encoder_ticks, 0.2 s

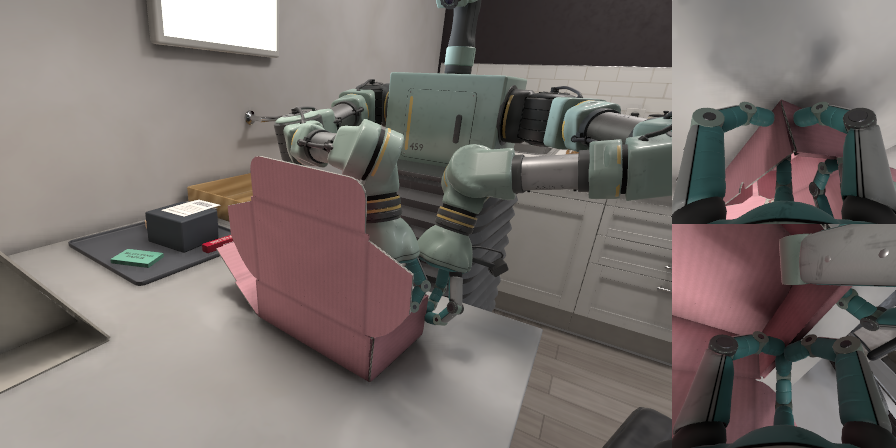R joints 81 -6 -81 63 -127 94 128, 538 165 66, 5 28 -96, -4 96 28, 0, tips 0 -8 132, 5 6 125, -7 4 126. L joints 89 45 -105 128 -143 85 127, 449 166 33, 31 -9 -95, 45 89 6, 25, tips 0 20 132, 18 -10 132, -18 -10 132. Torso joints 328. Base. Camera 978 379 381, -76 -56 -34, -61 79 5
2964,1978,1125,2769,597,3113,3507,0,0,-8,132,5,6,125,-7,4,126,3062,2558,852,3503,418,3018,3491,25,0,20,132,18,-10,132,-18,-10,132,328,0,0,2048

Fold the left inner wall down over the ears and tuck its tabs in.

2943,1971,1115,2749,593,3101,3500,0,0,-2,128,2,1,127,-1,1,126,3060,2559,853,3496,422,3013,3485,25,0,20,132,18,-10,132,-18,-10,132,327,0,0,2048
